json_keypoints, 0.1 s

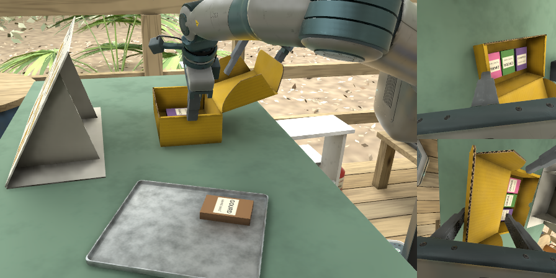R 486 -16 121, 46 16 -87, 83 28 49, 94. L 595 169 83, 15 -42 -89, 28 -85 45, 0. Base. Camera 440 1044 434, 12 -90 -42, -99 -14 1
{"right": {"points": [430.4, -34.5, 226.3, 438.6, -31.9, 93.8, 532.6, 0.2, 149.0]}, "left": {"points": [576.8, 219.5, 190.4, 597.8, 160.2, 87.7, 592.1, 177.2, 78.7]}, "base": [0.0, 0.0, 0.000]}

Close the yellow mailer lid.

{"right": {"points": [460.5, -23.5, 280.6, 464.8, -22.5, 147.9, 560.3, 10.3, 199.7]}, "left": {"points": [577.9, 217.3, 181.6, 598.2, 159.1, 78.1, 592.4, 176.2, 69.4]}}
